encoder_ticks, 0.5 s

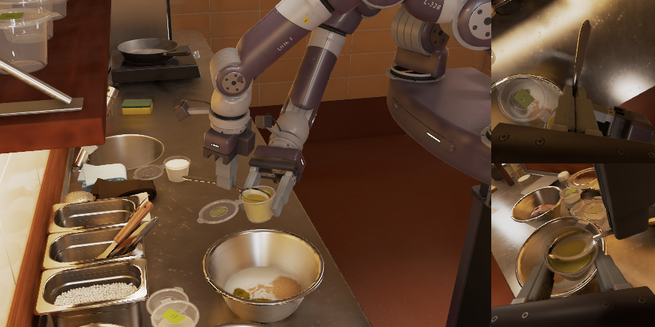R joints -18 14 85 57 133 43 27, 491 73 145, 52 70 -48, 76 -64 -11, 56. L joints -13 47 9 75 14 46 146, 549 39 187, 2 -18 -98, -62 -78 13, 6. Torso joints 871. Camera 697 915 676, -18 -87 -46, -98 21 0
1838,2209,3017,2697,3557,2539,2354,56,1902,2587,2146,2906,2205,2568,3704,6,871

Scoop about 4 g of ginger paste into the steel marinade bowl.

1838,2209,3018,2698,3557,2539,2355,49,1894,2593,2133,2890,2174,2601,3738,0,871
